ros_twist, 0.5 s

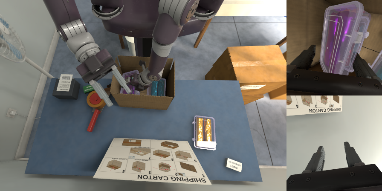R 459 -103 468, 76 59 -29, -57 81 14, 52. L 279 -112 114, -2 -55 -83, 3 83 -55, 94. Base. Camera 586 -22 825, -34 -3 -94, -3 100 -2

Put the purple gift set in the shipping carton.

right_twist: {linear: {x: 0.000, y: 0.000, z: 0.000}, angular: {x: 0.00, y: 0.00, z: 0.00}}
right_gripper: {position: 0.052}
left_twist: {linear: {x: 0.001, y: 0.022, z: 0.010}, angular: {x: 0.00, y: 0.00, z: 0.00}}
left_gripper: {position: 0.094}
cmd_vel: {linear: {x: 0.000, y: 0.000}, angular: {z: 0.000}}
